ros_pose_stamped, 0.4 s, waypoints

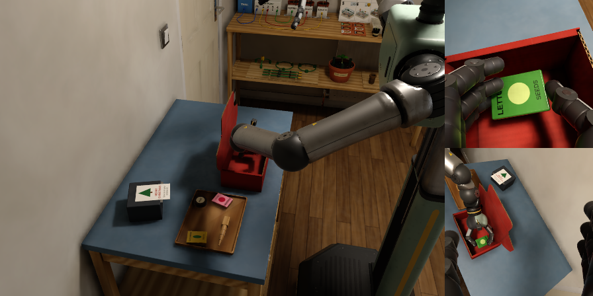R 476 -163 569, 59 55 -59, 81 -42 41, 126, tips 0 -75 145, 23 74 147, 0 74 147, -23 74 147. L 536 -67 68, -3 -76 -65, -96 21 -20, 43, tips 0 37 145, 23 -24 146, 0 -24 146, -23 -35 147. Base. Camera 363 1121 977, 19 -77 -61, -97 -23 -1
right_pose: {position: {x: 0.4756, y: -0.1626, z: 0.5691}, orientation: {x: -0.713, y: -0.535, z: -0.450, w: 0.049}}
right_gripper: {position: 0.1261}
right_thumb: {thumb_x: 0.0000, thumb_y: -0.0753, thumb_z: 0.1451}
right_index: {index_x: 0.0230, index_y: 0.0736, index_z: 0.1467}
right_middle: {middle_x: 0.0000, middle_y: 0.0736, middle_z: 0.1467}
right_ring: {ring_x: -0.0230, ring_y: 0.0736, ring_z: 0.1467}
left_pose: {position: {x: 0.5359, y: -0.0668, z: 0.0684}, orientation: {x: 0.540, y: -0.732, z: 0.325, w: 0.259}}
left_gripper: {position: 0.0428}
left_thumb: {thumb_x: 0.0000, thumb_y: 0.0367, thumb_z: 0.1448}
left_index: {index_x: 0.0230, index_y: -0.0239, index_z: 0.1460}
left_middle: {middle_x: 0.0000, middle_y: -0.0238, middle_z: 0.1460}
left_ring: {ring_x: -0.0230, ring_y: -0.0348, ring_z: 0.1473}
base: {forward: 0.0000, left: 0.0000, turn_left: 0.000}

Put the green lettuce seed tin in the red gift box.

right_pose: {position: {x: 0.4747, y: -0.1608, z: 0.5697}, orientation: {x: -0.713, y: -0.536, z: -0.451, w: 0.048}}
left_pose: {position: {x: 0.5349, y: -0.0636, z: 0.0292}, orientation: {x: 0.539, y: -0.734, z: 0.326, w: 0.255}}
left_gripper: {position: 0.0263}
left_thumb: {thumb_x: 0.0000, thumb_y: 0.0267, thumb_z: 0.1438}
left_index: {index_x: 0.0230, index_y: -0.0233, index_z: 0.1462}
left_middle: {middle_x: 0.0000, middle_y: -0.0227, middle_z: 0.1460}
left_ring: {ring_x: -0.0230, ring_y: -0.0219, ring_z: 0.1453}
